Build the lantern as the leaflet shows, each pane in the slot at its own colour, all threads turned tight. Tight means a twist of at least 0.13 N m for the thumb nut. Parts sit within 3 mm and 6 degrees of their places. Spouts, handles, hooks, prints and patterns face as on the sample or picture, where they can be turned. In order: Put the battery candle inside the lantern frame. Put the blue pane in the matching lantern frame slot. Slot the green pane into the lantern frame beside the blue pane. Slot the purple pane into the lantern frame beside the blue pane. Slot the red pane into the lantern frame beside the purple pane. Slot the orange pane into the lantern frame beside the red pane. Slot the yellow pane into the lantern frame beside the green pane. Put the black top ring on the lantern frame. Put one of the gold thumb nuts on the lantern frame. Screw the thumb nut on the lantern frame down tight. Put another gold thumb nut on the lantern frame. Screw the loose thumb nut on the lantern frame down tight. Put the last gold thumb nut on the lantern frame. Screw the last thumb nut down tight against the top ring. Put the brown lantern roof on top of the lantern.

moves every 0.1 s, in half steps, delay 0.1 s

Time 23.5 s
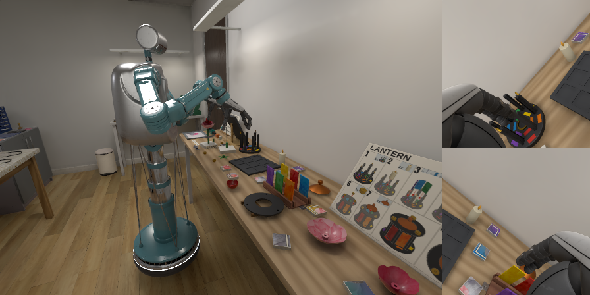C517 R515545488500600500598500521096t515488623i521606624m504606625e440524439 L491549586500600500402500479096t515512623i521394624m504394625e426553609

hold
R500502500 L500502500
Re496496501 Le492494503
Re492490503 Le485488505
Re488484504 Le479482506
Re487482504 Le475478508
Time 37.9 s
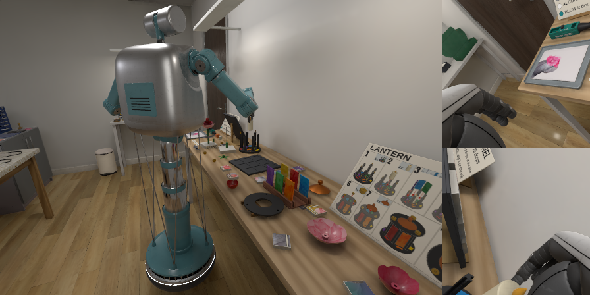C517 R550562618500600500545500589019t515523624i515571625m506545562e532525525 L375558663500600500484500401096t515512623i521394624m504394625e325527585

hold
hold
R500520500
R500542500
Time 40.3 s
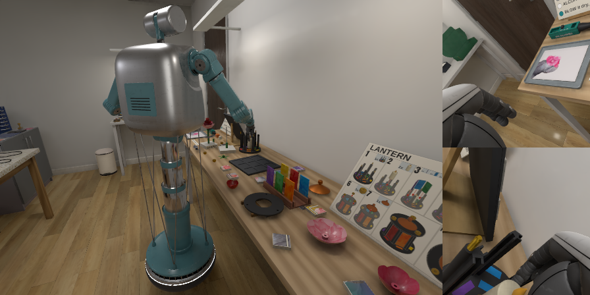C517 R550596618500600500546500589019t515523624i515571625m506545562e523532528 L375558663500600500484500401096t515512623i521394624m504394625e325527585

R500504500
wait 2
R500504500t500505499i501495499
R500506498t500501500i500500501
R500504498t500499500i500501500
Rt500499500i500502500
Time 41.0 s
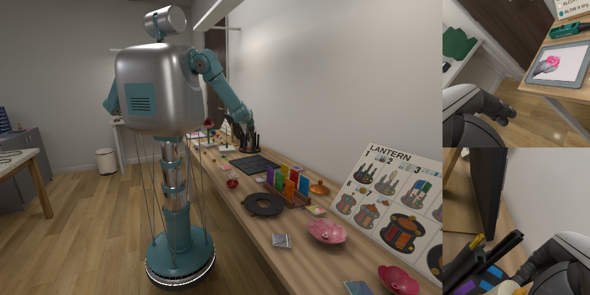C517 R550596618500600500546500589020t515523624i515571625m506545562e522533528 L375558663500600500484500401096t515512623i521394624m504394625e325527585

R502500500t500498500i500502499
R500494500t500497500i500503500
R500476500t500497500
R500456500t500497500m500499505
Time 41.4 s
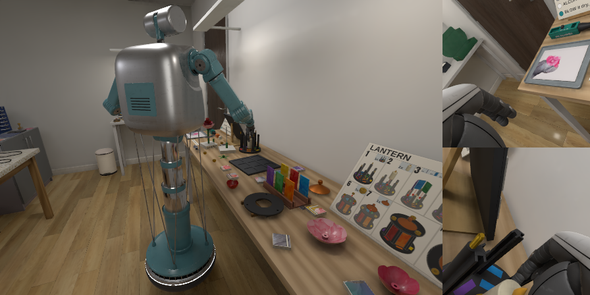C517 R550596618500600500546500589024t515520624i515575625m506545562e522533528 L375558663500600500484500401096t515512623i521394624m504394625e325527585

R502434500m500498507
R500422500m500498508
R500430500m500500506
R500450500m500501505
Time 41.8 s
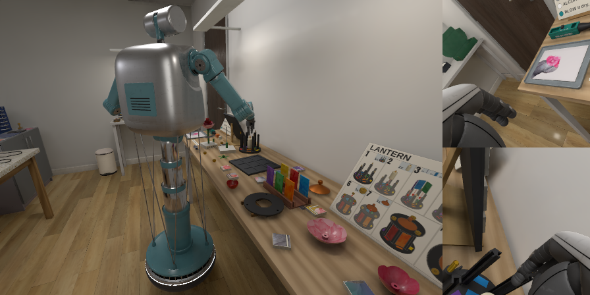C517 R550582618500600500546500589026t515518624i515575625m506542570e526531525 L375558663500600500484500401096t515512623i521394624m504394625e325527585

R500474500
hold
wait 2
Rt500499500i500502500m500500501
Rt500493501i501509501m499500511
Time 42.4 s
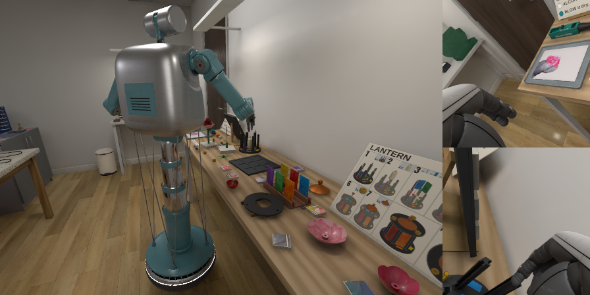C517 R550577618500600500546500589026t515518624i515575625m506544574e527529525 L375558663500600500484500401096t515512623i521394624m504394625e325527585

Rt500482501i503517501m498514534
Rt500475499i505524499m498544547
Rt500477497i502521497m499558537
Ri503513498m500542516
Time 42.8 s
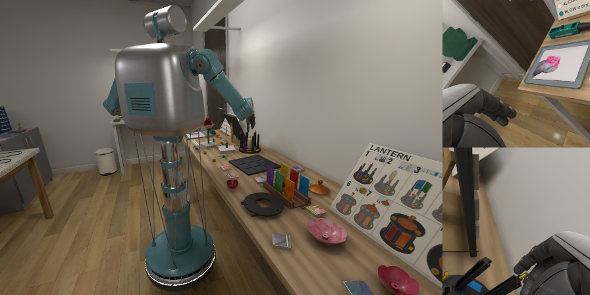C517 R550577618500600500546500589070t515498625i519597626m504569618e527529525 L375558663500600500484500401096t515512623i521394624m504394625e325527585

Rm500522501
Rm500511500
Rm500507500
hold
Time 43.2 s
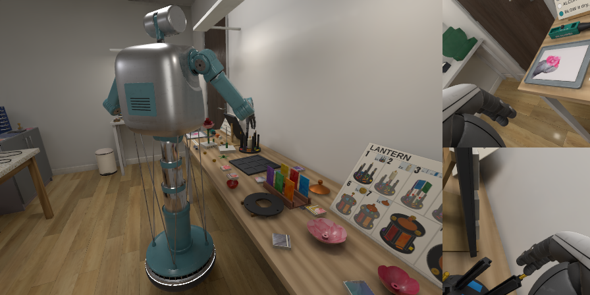C517 R550577618500600500546500589096t515488623i521606624m504604625e527530525 L375558663500600500484500401096t515512623i521394624m504394625e325527585

hold
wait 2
R502478489t500511502i500492501m500496500
R506460473500502502500t500516502i500486501m500490500
R516466437500508502500t500517501i500486501m500488500
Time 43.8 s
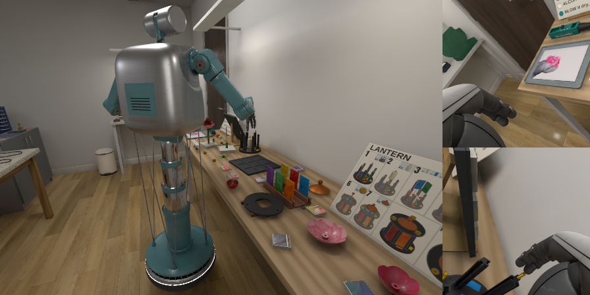C517 R550574617500600500546500589094t515493624i521601625m504604625e528529524 L375558663500600500484500401096t515512623i521394624m504394625e325527585

R522484401500514500500t500512500i500488500m500488500
R527496378500516500500t500512500i500488500m500488500
R528500374500516500500t500514500i500489500m500488500
R526500376498514500500t500514500i500488500m500488500
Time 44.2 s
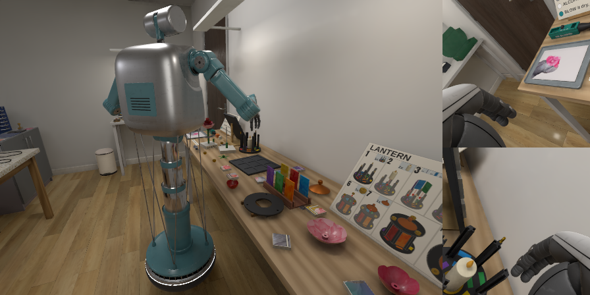C517 R555571596499600501555500584060t515511624i521583625m504588625e531527506 L375558663500600500484500401096t515512623i521394624m504394625e325527585

R526500376498514500500t500511500i500488500m500488500
R526500376498516500500t500502500i500495500m500488500
R526502374498516500500t500502500i500495500m500495500
R526502374498516500500t500502500m500495500
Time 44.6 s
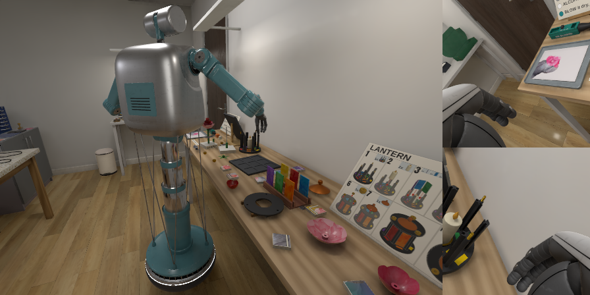C517 R560571570499600500563500577036t515522624i521572625m504573626e531518482 L375558663500600500484500401096t515512623i521394624m504394625e325527585

R528502374498516500500t500503499i500496499m500500499
R528502374498516500500t500501500i500499500m500498500
R526502374500516500500t500502500i500498500m500499500
R528502374500516498500t501505499i500496499m500497499e421490440
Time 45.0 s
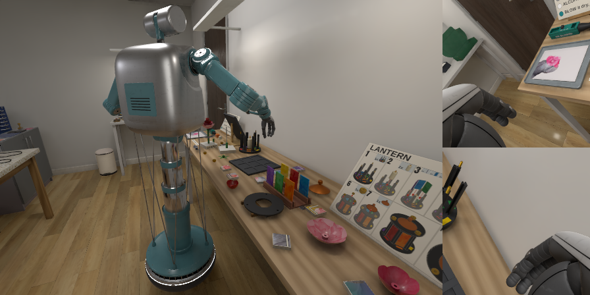C517 R566571544499600501572500570031t515524624i521569625m504571625e522509463 L375558663500600500484500401096t515512623i521394624m504394625e325527585

R528502374498516498500t500501500i500499500m500499500e404520459
R528502374498516500500t500499500i500502500e401534476
R526500374498516500500e409538491
R526502374498516500500e422542505
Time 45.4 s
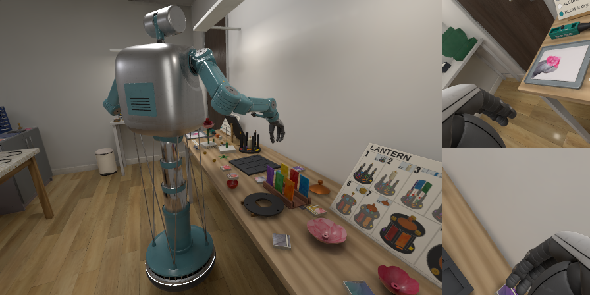C517 R572571517500600501579500561028t515525624i521568625m504570625e503510453 L375558663500600500484500401096t515512623i521394624m504394625e325527585

R526502376498516500500e442532507
R526502376498516500500e464512502
R526502376498516498500e478506500
R526502374500516498500e489496496
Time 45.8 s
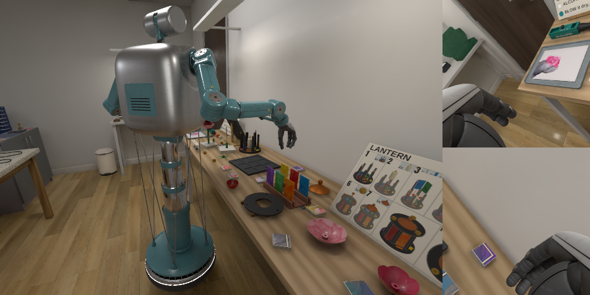C517 R577571491499600500586500551030t515525624i521569625m504570625e491516454 L375558663500600500484500401096t515512623i521394624m504394625e325527585

R526500374500516500500e503486491
R528498374498514500500e512496500
R529504378498514498500e521504507
R524520389498514500500e528504508
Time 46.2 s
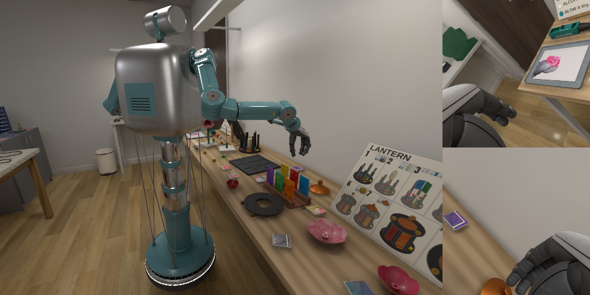C517 R583571464500600501591500542030t515525624i521569625m504570625e491515453 L375558663500600500484500401096t515512623i521394624m504394625e325527585

R521536405498514500500e536502508
R513548441
R506546477
R502530498
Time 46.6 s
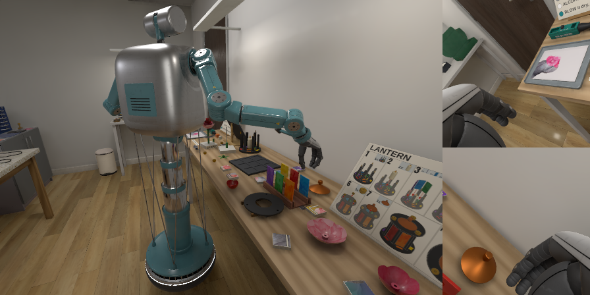C517 R586579448500600501594500535030t515525624i521569625m504570625e497516455 L375558663500600500484500401096t515512623i521394624m504394625e325527585

hold
hold
hold
R491522497
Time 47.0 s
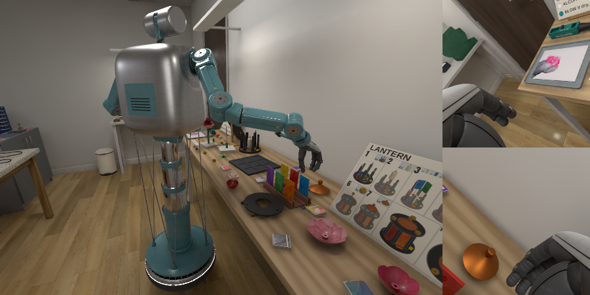C517 R586581448500600500594500535030t515525624i521569625m504570625e498517457 L375558663500600500484500401096t515512623i521394624m504394625e325527585

R485542496
R488552498500498500500
R496546501
R500528502
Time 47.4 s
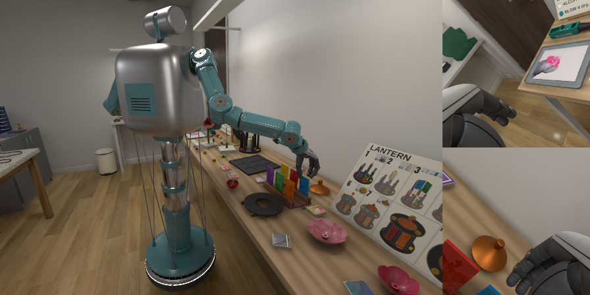C517 R584588447500600500594500535030t515525624i521569625m504570625e499520459 L375558663500600500484500401096t515512623i521394624m504394625e325527585

hold
R500500500
hold
hold
Rt500504500i500496500m500495500
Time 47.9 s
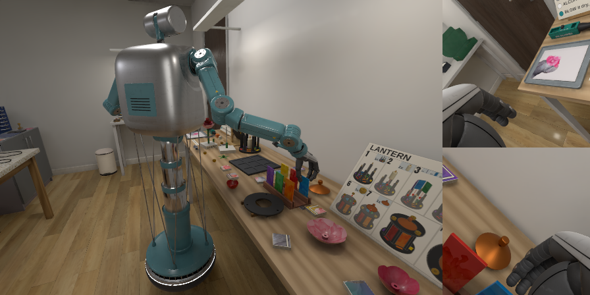C517 R584592448500600500593500536030t515525624i521569625m504570625e500521460 L375558663500600500484500401096t515512623i521394624m504394625e325527585

hold
Rt500504500i500496500m500495500
Rt500503500i500496500m500495500
Rt500503500i500496500m500495500
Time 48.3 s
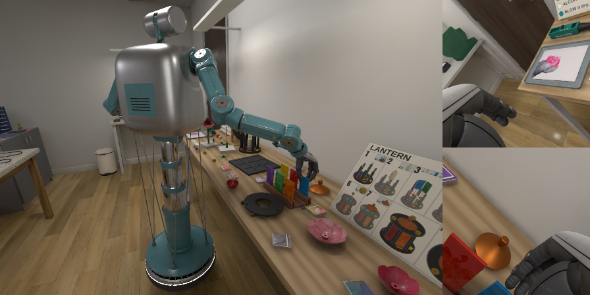C517 R584592448500600500593500536021t515529624i521565625m504564625e500521460 L375558663500600500484500401096t515512623i521394624m504394625e325527585

Rt500503500i500496500m500495500
Rt500503500i500496500m500495500
Rt500503500i500496500m500495500
Rt500504500i500496500m500495500
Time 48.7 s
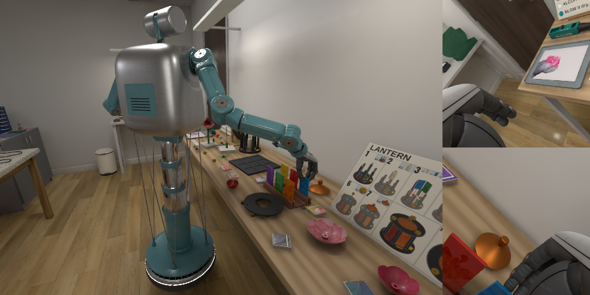C517 R584592448500600500593500536012t515532624i521560625m504558625e500521460 L375558663500600500484500401096t515512623i521394624m504394625e325527585

Rt500504500i500496500m500495500
Rt500504500i500495500m500495500
Rt500504500i500495500
Rt500499500i500495500m500499499
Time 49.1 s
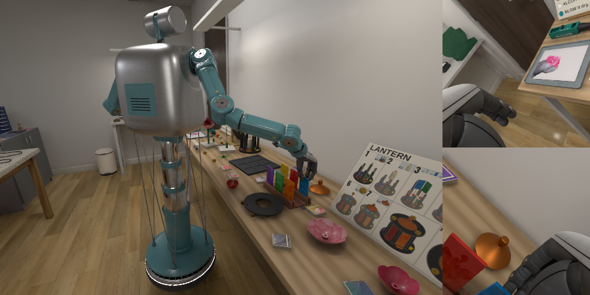C517 R584592448500600500593500536003t516536624i521555625m504553626e500521460 L375558663500600500484500401096t515512623i521394624m504394625e325527585

Rt500503499i500499499m500498499
Rt501509497i500496498m500496498
Rt501516494i500494496m500495497
Ri500493497m500494497
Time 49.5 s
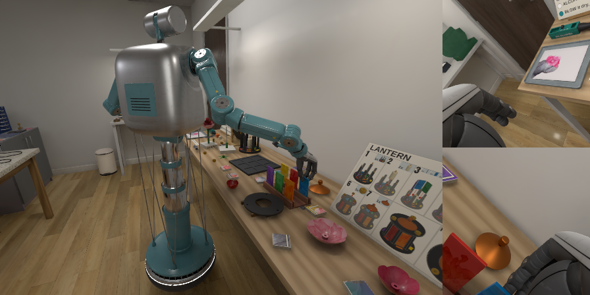C517 R584592447500600500593500536000t516537624i521552625m504552626e500521460 L375558663500600500484500401096t515512623i521394624m504394625e325527585

Ri499492497
hold
Rm501493497
hold
R500496500
R500474500
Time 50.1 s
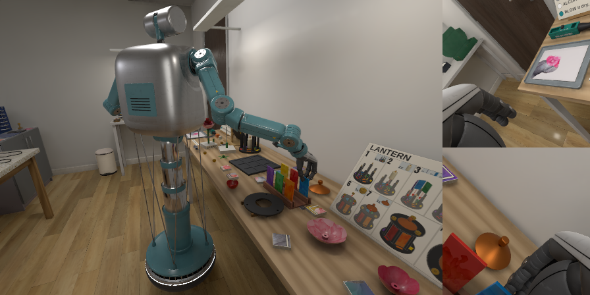C517 R584592448500600500593500536000t515538624i520552625m504552625e500521460 L375558663500600500484500401096t515512623i521394624m504394625e325527585

R500448500
R500414498
R500390500
R498378512502498500500
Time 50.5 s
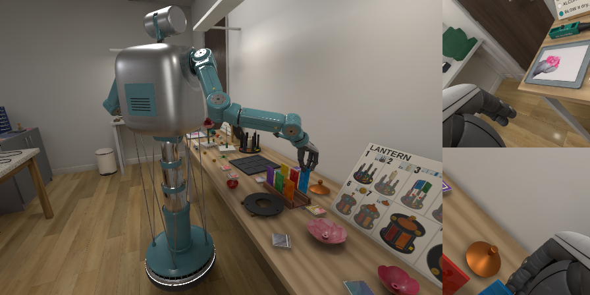C517 R584578447500600500593500536000t516538623i520552625m505551625e496518456 L375558663500600500484500401096t515512623i521394624m504394625e325527585

R495382529502496500500e479482483
R490400560500492500500e485512505
R484426588500488500500e487518510
R482458610502484500500
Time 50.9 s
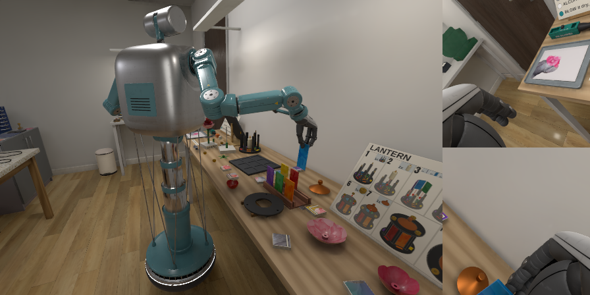C517 R583558454500600500592500538000t516538623i520552625m505551625e492514452 L375558663500600500484500401096t515512623i521394624m504394625e325527585

R480482623502482500500
R478494625502480502500
R480496627502480502500
R480496627502480500500
